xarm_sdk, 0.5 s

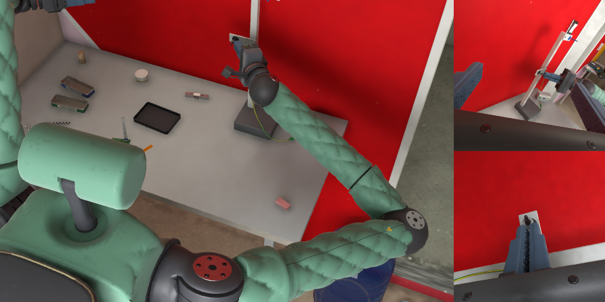R 839 3 304, 74 67 -7, 10 -1 99, 3. L 710 392 468, 64 -77 -7, -74 -64 20, 110. Camera -444 -505 1423, 61 26 -75, 39 -92 0
right.set_servo_cartesian([839.0, 2.7, 303.6, 93.9, -4.5, 131.9])
right.set_gripper_position(25)
left.set_servo_cartesian([709.7, 392.2, 468.4, 109.7, -77.7, 20.4])
left.set_gripper_position(850)

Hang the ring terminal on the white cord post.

right.set_servo_cartesian([846.0, 3.0, 302.2, 93.9, -4.5, 131.9])
right.set_gripper_position(1)
left.set_servo_cartesian([709.4, 392.2, 468.6, 109.6, -77.8, 20.6])
